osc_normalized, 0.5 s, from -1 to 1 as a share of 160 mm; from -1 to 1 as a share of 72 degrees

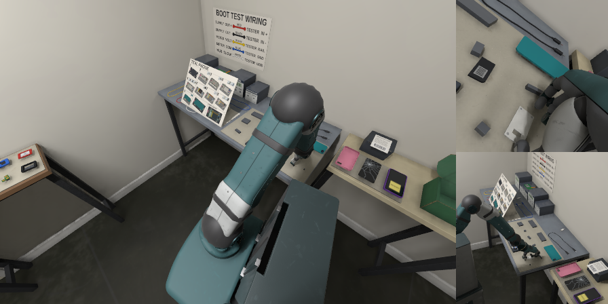R -72 -524 861, 6 -2 -100, -36 -93 0, 32, tips 16 14 109, 16 79 110, 6 44 74. Base. Head -59 50. Camera -20 106 1540, 33 -55 -77, -86 -51 0

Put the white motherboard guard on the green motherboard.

[0.027, -0.006, -0.066, -0.004, 0.000, 0.007, 0.42, 0.008, 0.027, -0.018, 0.005, -0.030, -0.015, 0.000, 0.000, 0.000, 0.000, 0.000, 0.000, 0.000, 0.000]
